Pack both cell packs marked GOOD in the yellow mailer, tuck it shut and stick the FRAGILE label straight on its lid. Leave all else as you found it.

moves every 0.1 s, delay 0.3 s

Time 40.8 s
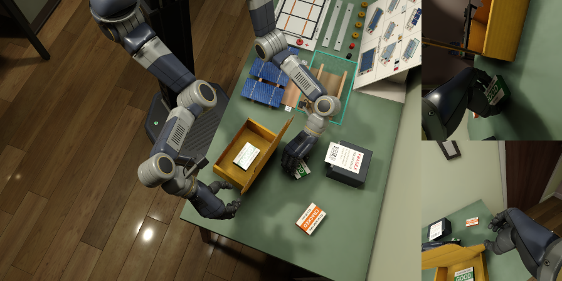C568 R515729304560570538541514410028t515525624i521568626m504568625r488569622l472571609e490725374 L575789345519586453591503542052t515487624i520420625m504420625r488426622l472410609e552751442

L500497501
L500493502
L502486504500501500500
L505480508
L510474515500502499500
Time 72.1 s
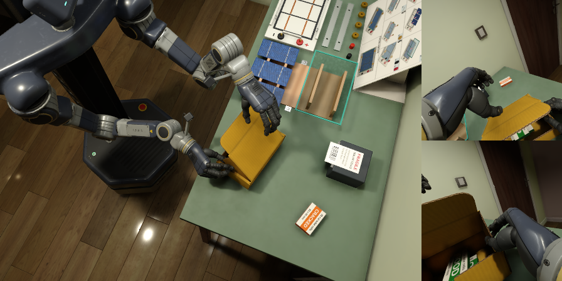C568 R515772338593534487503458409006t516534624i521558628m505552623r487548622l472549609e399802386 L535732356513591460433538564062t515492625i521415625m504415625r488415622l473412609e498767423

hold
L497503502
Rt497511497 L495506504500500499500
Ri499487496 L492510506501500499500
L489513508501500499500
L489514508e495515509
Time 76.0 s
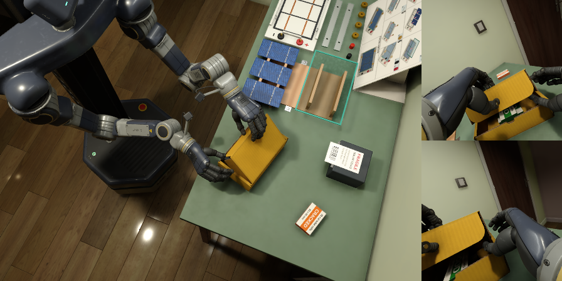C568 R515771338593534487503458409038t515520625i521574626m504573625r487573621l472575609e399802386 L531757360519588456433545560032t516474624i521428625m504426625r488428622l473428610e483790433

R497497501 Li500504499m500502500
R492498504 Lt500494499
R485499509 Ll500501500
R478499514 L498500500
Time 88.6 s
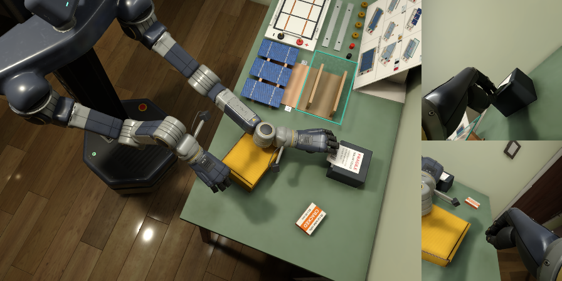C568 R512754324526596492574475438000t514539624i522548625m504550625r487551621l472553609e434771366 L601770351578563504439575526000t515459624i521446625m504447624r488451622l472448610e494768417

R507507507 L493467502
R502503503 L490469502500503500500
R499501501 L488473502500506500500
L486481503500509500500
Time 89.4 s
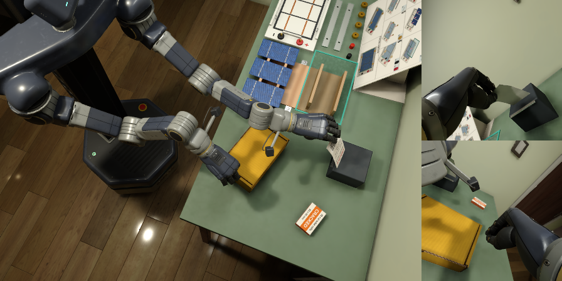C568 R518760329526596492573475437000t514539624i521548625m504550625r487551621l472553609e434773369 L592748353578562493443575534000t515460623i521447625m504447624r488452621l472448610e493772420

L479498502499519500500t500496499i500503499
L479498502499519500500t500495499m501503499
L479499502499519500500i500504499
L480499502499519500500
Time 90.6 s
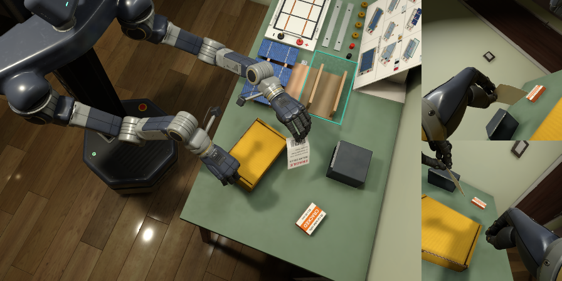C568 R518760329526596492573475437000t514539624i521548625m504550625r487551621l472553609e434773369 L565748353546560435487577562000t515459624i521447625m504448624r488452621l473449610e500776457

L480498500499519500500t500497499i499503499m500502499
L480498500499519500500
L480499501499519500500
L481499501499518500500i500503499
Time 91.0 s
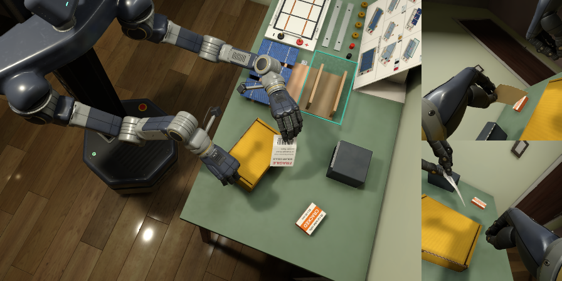C568 R518760329526596492573475437000t514539624i521548625m504550625r487551621l472553609e434773369 L556747354525560424505578562000t515460624i521447625m504448624r488452621l473449609e500776456

L481499500499518500500e506489492
L481498500499518500500
L481499500499518500500
L483499500499516500500
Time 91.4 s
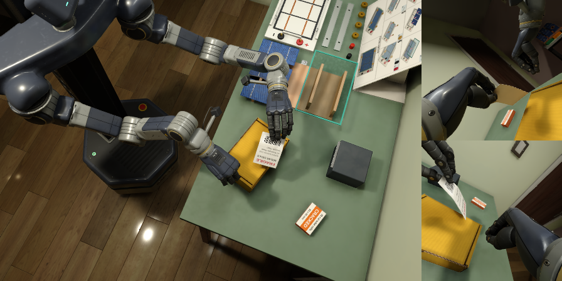C568 R518760329526596492573475437000t514539624i521548625m504550625r487551621l472553609e434773369 L547747354503558419522579557000t515460624i521447625m504448624r488452621l473449609e502773453

L486499500500513500500
L490499500500509500500
L493499500500505500500
hold
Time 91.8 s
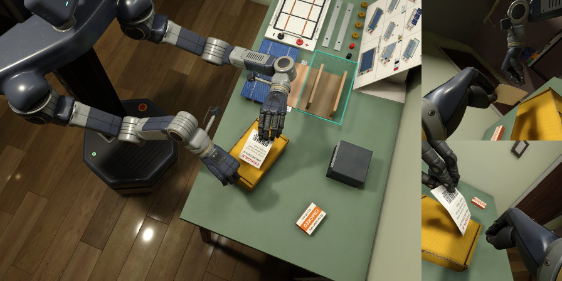C568 R518760329526596492573475437000t514539624i521548625m504550625r487551621l472553609e434773369 L540747354483557420535580549000t515460624i521447625m504448624r488452621l473449609e504768448

hold
hold
hold
hold
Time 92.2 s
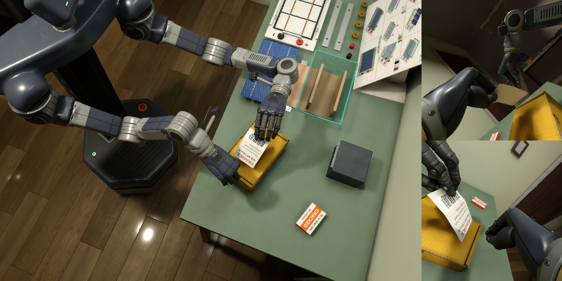C568 R518760329526596492573475437000t514539624i521548625m504550625r487551621l472553609e434773369 L538747354479557420537580547000t515460624i521447625m504448624r488452621l473449609e505768447

R498498499
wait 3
L499500499500502498500
L499502499499504497500
L500507499499504497500
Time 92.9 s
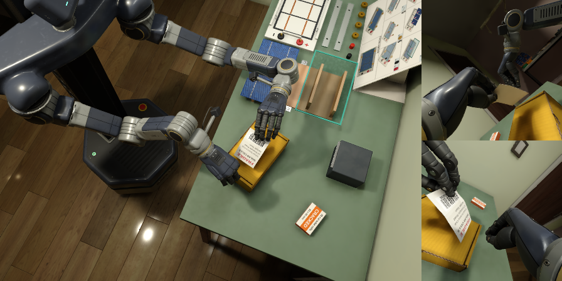C568 R517760329526596492573475437000t514539624i521548625m504550625r487551621l472553609e434773369 L538747354480557420537580547000t515460624i521447625m504448624r488452621l473449609e505768447

R499500500 L500512500499503497500
R500501502 L501515502499502499500
R502502506 L503517504
R506503511500500499500 L504517507
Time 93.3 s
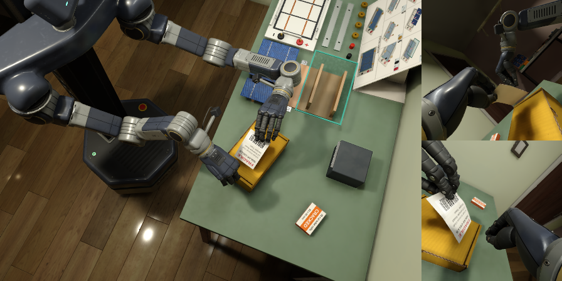C568 R518760329526596492573475437000t514539624i521548625m504550625r487551621l472553609e434773369 L539750354478557421544579544000t515460624i521447625m504448624r488452621l473449609e505766445

R510505514 L505515509499500500500
R512507517 L506515510
R513507518 L506515509499500501500
R513507517 L505515508
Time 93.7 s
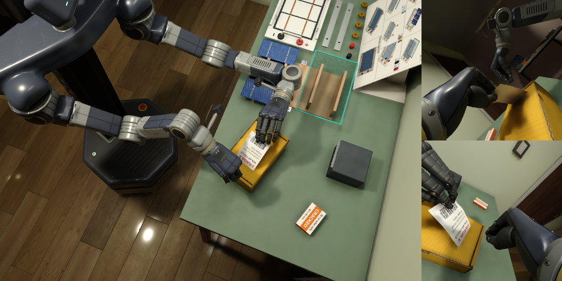C568 R521762333527596492573474437000t514539624i521548625m504550625r487551621l472553609e434773371 L541758357477556420543579543000t515460624i521447625m504448624r488452621l473449609e504768445

R512508517 L503515506
R511509516 L502514504500500500500
R511509516 L501512503e502498500
R510510515 L500509502e502498501
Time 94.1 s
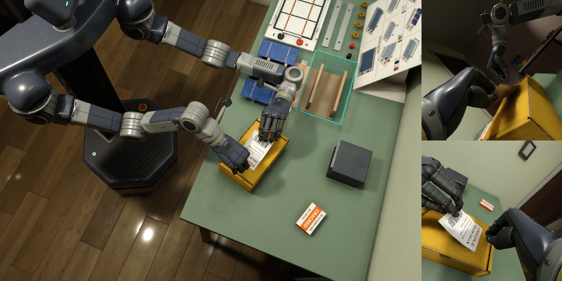C568 R527766341526596492573474437000t514539624i521548625m504550625r487551621l472553609e434772374 L544765360476554420543580542000t515460624i521447625m504448624r488452621l473449609e504769445

R509511512 L500506502500500500500
R506512508 L499503501
R502513505i501502500 L498501500
R500514502
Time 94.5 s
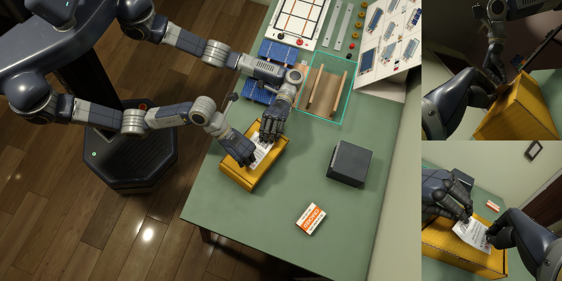C568 R532771347526596492573474437000t514539624i521548625m504550625r487551621l472553609e434772376 L545770361476554419542581542000t515460624i521447625m504448624r488452621l473449609e504769445

R499517501t502509497i500498499m500498499 Lt500497499i500502499
R500518499500500501500t503515494i499494497m500495498 L499499499t500499500i500501500m500501500
R500519499t503517493i499493496 L499498498t501500500i500498500m500499500r500500499l500499500
R500519499i499493496 L498498498t501501500i500497500m500497500r500498500l500497500
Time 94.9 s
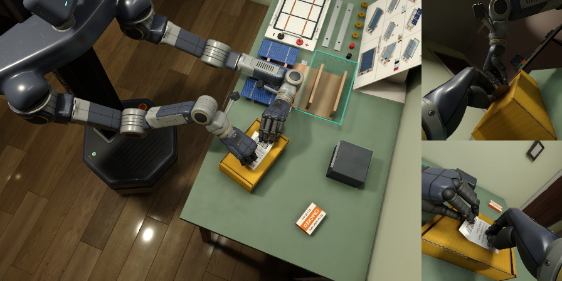C568 R533773349529595491573472437000t513542623i522549625m504551625r487551621l472553609e433774377 L545770361476554419542581542000t514461624i521448625m504448624r487451621l473449609e504768445

R499519499t504516494 L498498498t501503500i500495500m500496500r500497500l500496500
Ri498493497 L500498500t501504499i500495500m500495500r500496500l500495500
Rt504515494i498494497 L502498502t501508500i500493501m500493501r500488500l500491500
Rt504516494i498493497 L504497505t501507500m500494501r500491500
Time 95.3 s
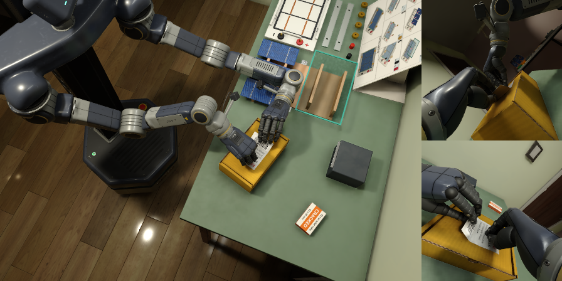C568 R533773349529595490573471437000t513544622i522547624m503550624r487551621l472553609e433774377 L544769361476554419542581542002t514462624i521445625m504446624r487449621l473447609e504769445

L507496508t501505500i500496500r500492500l500493500
L510495512l500495500
L512494517t499500499m500499500
Ri498492496 L512490521t497499499
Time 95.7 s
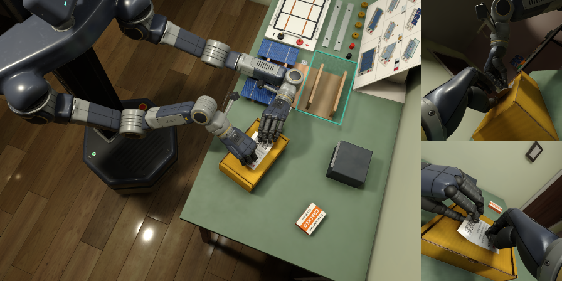C568 R533773349530595491573471438000t513544622i521548625m503550624r487551621l472553609e433774377 L545769361475554420542580542019t516472625i521438626m504438625r487439621l473438609e505767445

Rm501496499 L513485522
L511485520t495497498
L508487516t494495498
L505491511
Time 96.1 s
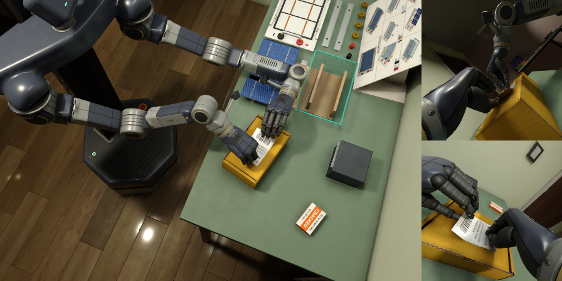C568 R534773350530595491573471438000t513545622i520549625m504549624r487551621l472553609e433774377 L548767367475554420542581541021t519474625i521437625m504438625r487437621l473435609e506765446

Lt498495499
Lt501499500
Lt502500501
L500500498
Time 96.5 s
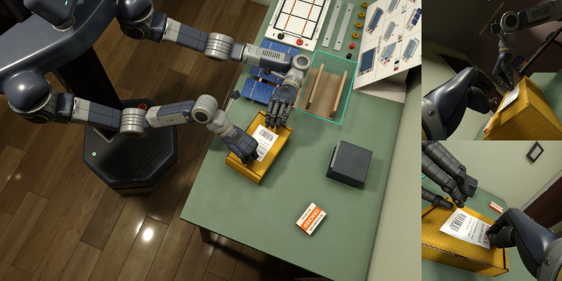C568 R534773350530595491573471438000t513545622i520549625m504550624r487551621l472553609e433774377 L551764372476554419542581541017t513469623i521437625m504438625r487437621l473434609e507763448

hold
R497510496 L499498501t500509500i500490500m500490500r500490501l500491500
R498494499500500501500 L498495505t500518500i500482500m500483500r500484501l500484500
R506486510500498500500 L498489512t500521500i500479500m500479500r500479500l499479500
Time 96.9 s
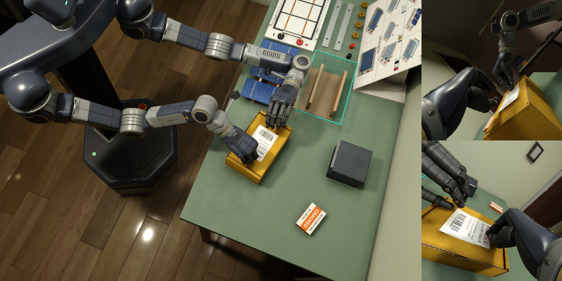C568 R534773350530595491573471438000t513545622i520549625m504550624r487551621l472553609e433774377 L551764372476554419542581542017t515469624i521437625m504438625r487437621l473434609e507762448

R520486530500494501500i500491496 L496481520r500487500l500486499
R523496536500494502500 L495475528r500492500
R516507525 L495472533e501497521
R507515510 L495472531l500499500e501495521
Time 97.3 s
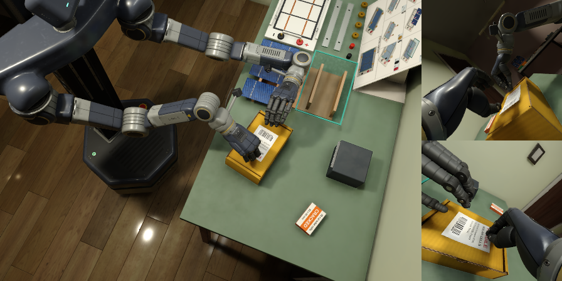C568 R539770355528596492576473441000t512544623i520548625m504550625r487551621l472553609e436768378 L550759376476554420542580542058t515489624i521417625m504417625r487417622l472413610e507764452

R501517502t505515495i499493497 L495475526
R498515500t504508497i499497498m500497499 L496480520
R499515500t504513495i499494497m500496498 L498487514
R499507500t505514494i499492496 L499494508
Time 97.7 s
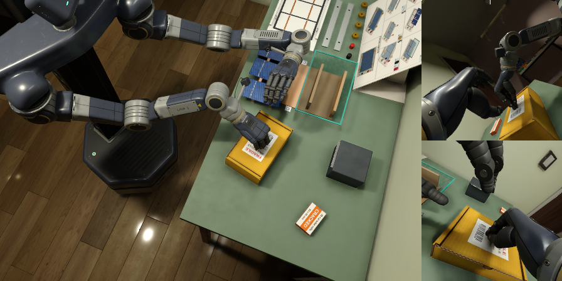C568 R544773362528596492577473442000t512544623i521547625m504550625r487551621l473553609e437766380 L549747390476554419542580542062t515492624i521415625m504415625r487414622l473412609e507764461

R499493499t505516493m501495498
R505486509
R516486526
R516497529
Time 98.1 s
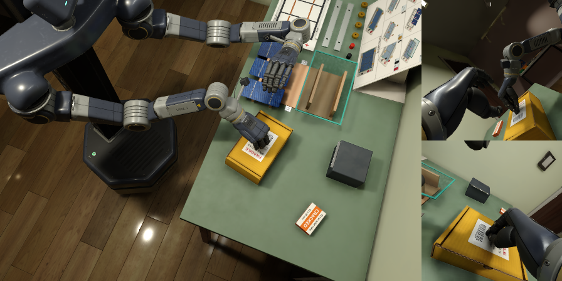C568 R544772363527596493577474442000t512544623i520548625m504551625r487551621l473553609e438765380 L549744395476554420542581542062t515492624i521415625m504415625r487414622l473412609e507763463

R508508514m500494497
R501515502
R498518498
R497514499
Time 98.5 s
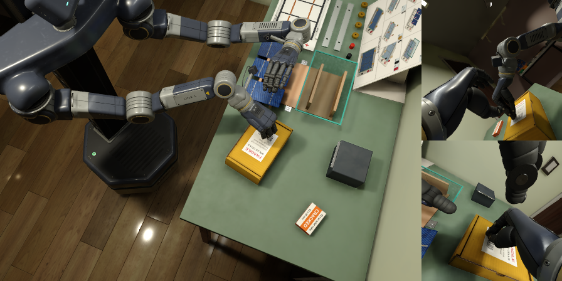C568 R550771372527596493577474442000t512545623i520548625m504551625r487551621l473553609e441756384 L549744395476554419542581542062t515492624i521415625m504415625r487414622l473412609e507763464

R497515499
R498507498
R498492498
R496482496
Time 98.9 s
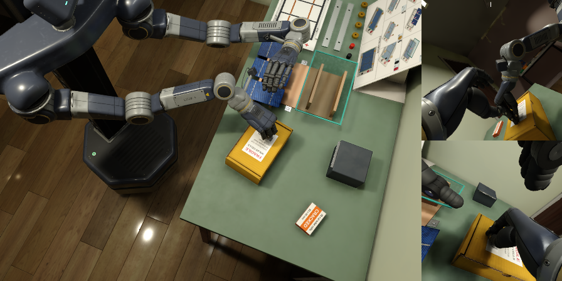C568 R550773372529595492577472443000t512545622i520548625m504551624r487551621l473553609e440758383 L548744395476554419542581542062t515492624i521415625m504415625r487414622l473412609e507763463

R492476493
R484478487t505511495i500496498m501498498r500503501l499503501
R475477477t504492501i501512502m500513501r500511501l498514503e495513498
R468477470t503471502i501528502m499525501r499529501l498527502e495516495
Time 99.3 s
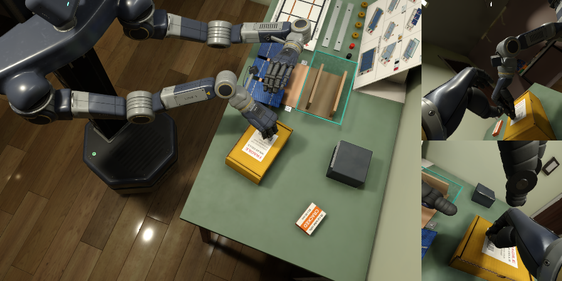C568 R549767370527596493577474442000t512545622i520548625m504551625r487551621l473553609e441756383 L549744394476554420542581542062t515492624i521415625m504415625r487414622l473412609e507763463

R464479468t503464502i501536501m500528501r500531500l499527500
R462480467i500528498m500518500l502520498
R462480466m501513499r501510499l502511498
R463480466i499505499
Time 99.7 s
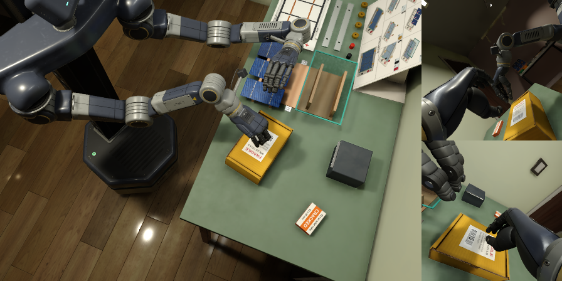C568 R536757358528596493577473442035t515522625i522570628m503573626r487576623l470577612e439763380 L549744394476554419542581542062t515492624i521415625m504415625r487414622l473412609e507763464

R463480467t500499500l501502499
R468483472
R477488480
R486493488
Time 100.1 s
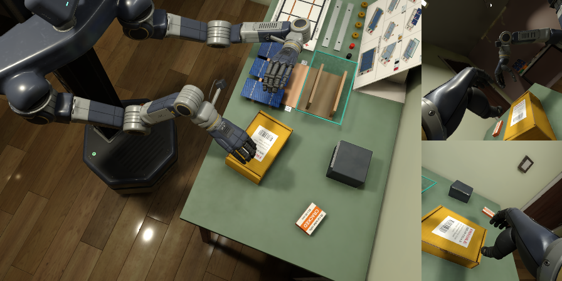C568 R520749343528596493577473442062t515508624i521585625m504585625r488586622l472588610e437767375 L549744394476554419542581542062t515492624i521415625m504415625r487414622l473412609e507763464

R494497495
hold
hold
hold
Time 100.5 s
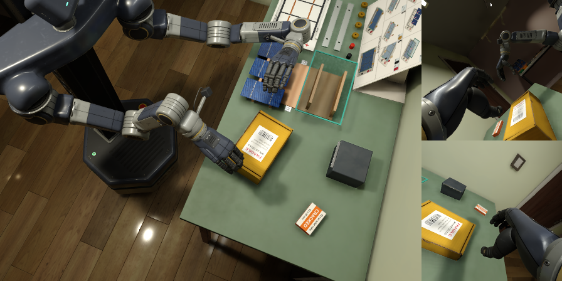C568 R514745337528596493577474442062t515508624i521585625m504586625r488586622l472588609e437766372 L549744394476554419542581542062t515492624i521415625m504415625r487414622l473412609e507763464

hold
hold
hold
hold
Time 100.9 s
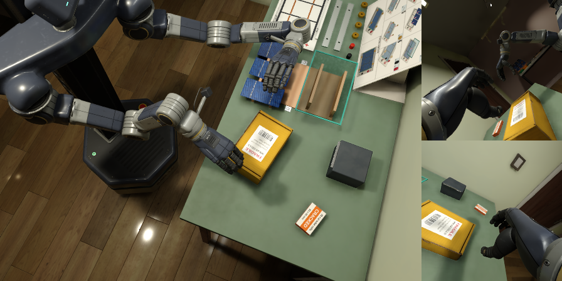C568 R514745337527596493577474442062t515508624i521585625m504586625r488586622l472588609e437766372 L549744395476554419542581542062t515492624i521415625m504415625r487414622l473412609e507763464

hold
R498499500
hold
hold
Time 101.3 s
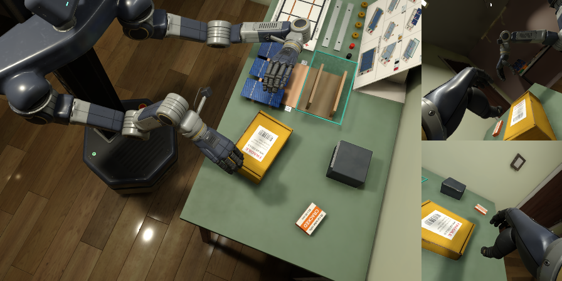C568 R514745337527596493577474442062t515508624i521585625m504586625r488586622l472588609e437766372 L549744394476554419542581542062t515492624i521415625m504415625r487414622l473412609e507763464

done
